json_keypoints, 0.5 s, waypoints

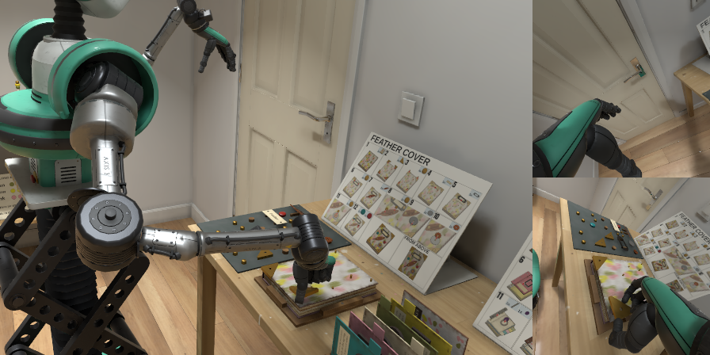R 318 -490 56, 1 0 -100, 77 64 1, 18, tips 18 24 107, 17 68 108, 6 45 64, -10 43 57, -22 42 51. L 537 259 383, 0 0 -100, -100 0 0, 96, tips 15 12 123, 21 -106 124, 4 -106 125, -13 -107 122, -28 -104 102. Base. Camera -260 -1100 651, 56 74 -38, 81 -58 7
{"right": {"points": [316.6, -489.4, 175.8, 303.5, -501.7, 55.6, 332.9, -477.5, 56.0], "thumb": [17.6, 23.8, 107.1], "index": [17.5, 68.5, 108.4], "middle": [6.2, 45.3, 63.9], "ring": [-9.9, 43.1, 56.8], "little": [-22.2, 41.8, 51.3]}, "left": {"points": [536.8, 259.2, 502.5, 478.5, 259.2, 382.7, 594.5, 259.0, 382.4], "thumb": [15.0, 12.0, 123.1], "index": [21.1, -105.7, 124.2], "middle": [4.0, -106.2, 125.3], "ring": [-12.6, -106.9, 121.5], "little": [-28.2, -104.4, 102.2]}, "base": [0.0, 0.0, 0.000]}

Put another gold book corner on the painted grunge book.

{"right": {"points": [315.7, -491.9, 167.0, 308.1, -499.3, 47.0, 325.6, -485.0, 47.1], "thumb": [17.6, 38.8, 101.1], "index": [19.9, 53.5, 101.4], "middle": [6.3, 45.3, 63.9], "ring": [-9.9, 43.1, 55.8], "little": [-21.9, 41.8, 51.2]}, "left": {"points": [537.1, 259.2, 502.6, 478.8, 259.3, 382.7, 594.8, 259.1, 382.5]}, "base": [0.0, -0.4, 0.001]}
